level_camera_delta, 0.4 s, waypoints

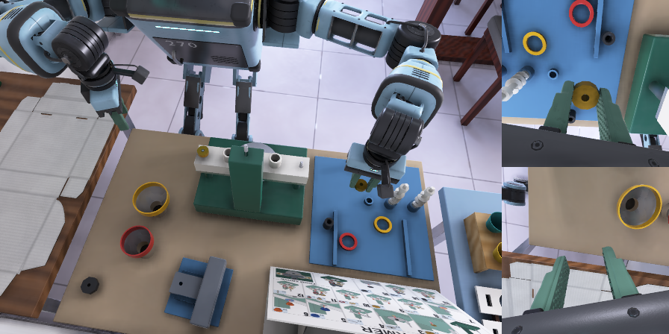R -305 589 483, 0 100 2, 25 2 -97, 39. L 256 682 352, 0 100 0, -95 0 31, 27. Base. Camera 871, -1 86 51, 100 1 0

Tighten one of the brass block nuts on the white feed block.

R570500491500426499500 L416471537500481500473
